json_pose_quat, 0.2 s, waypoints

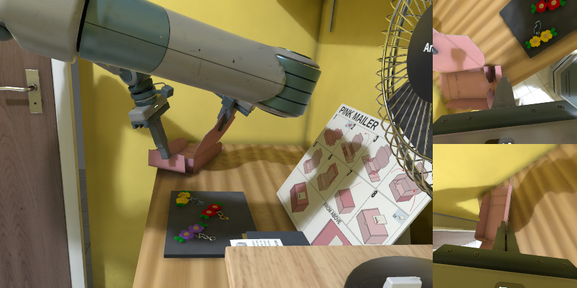R 762 -261 150, 39 46 -80, 4 -87 -48, 2. L 609 -159 81, 27 -19 -94, -96 -6 -26, 0. Base. Camera -209 -675 416, 88 38 -30, 41 -91 5
{"right": {"position": [0.762, -0.261, 0.150], "rotation": [0.249, -0.947, 0.029, -0.199], "gripper": 0.002}, "left": {"position": [0.609, -0.159, 0.081], "rotation": [0.024, -0.710, 0.684, -0.166], "gripper": 0.000}, "base": [0.000, 0.000, 0.000]}

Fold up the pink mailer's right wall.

{"right": {"position": [0.762, -0.258, 0.146], "rotation": [0.242, -0.949, 0.026, -0.203], "gripper": 0.000}}
